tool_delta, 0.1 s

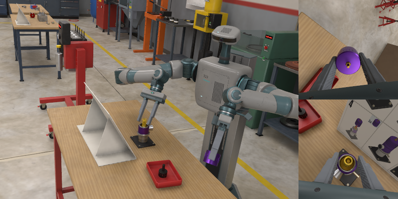R 34 723 1445, -28 82 -49, -87 -1 49, 50. L 303 648 1025, -28 84 -46, -23 -52 -82, 57. Base. Camera 850, 3 38 92, 100 -8 0

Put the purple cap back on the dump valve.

R516515457498499504530 L459469488508499511490 B500500500
